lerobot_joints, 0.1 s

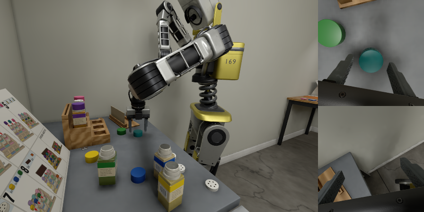R joints 142 -7 -132 135 -60 67 0, 254 -164 253, 12 -64 -76, -98 -19 0, 110. L joints 59 35 -94 109 58 -71 3, 348 78 37, 3 -14 -99, -97 -26 1, 66. Torso joints 488. Base. Camera 219 773 344, 3 -97 -25, -100 -5 4
{"right_j1.pos": 142.2, "right_j2.pos": -7.4, "right_j3.pos": -131.9, "right_j4.pos": 134.6, "right_j5.pos": -60.0, "right_j6.pos": 66.8, "right_j7.pos": 0.3, "right_grip.pos": 100, "left_j1.pos": 58.9, "left_j2.pos": 35.1, "left_j3.pos": -93.6, "left_j4.pos": 109.3, "left_j5.pos": 58.3, "left_j6.pos": -71.0, "left_j7.pos": 3.2, "left_grip.pos": 60, "t1.pos": 488.2, "forward.pos": 0.0, "left.pos": 0.0, "turn_left.pos": 0.0}

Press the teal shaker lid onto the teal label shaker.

{"right_j1.pos": 142.2, "right_j2.pos": -7.4, "right_j3.pos": -131.9, "right_j4.pos": 134.6, "right_j5.pos": -60.0, "right_j6.pos": 66.8, "right_j7.pos": 0.3, "right_grip.pos": 100, "left_j1.pos": 57.2, "left_j2.pos": 34.0, "left_j3.pos": -94.3, "left_j4.pos": 106.7, "left_j5.pos": 56.6, "left_j6.pos": -69.2, "left_j7.pos": 2.7, "left_grip.pos": 60, "t1.pos": 488.2, "forward.pos": 0.0, "left.pos": 0.0, "turn_left.pos": 0.0}
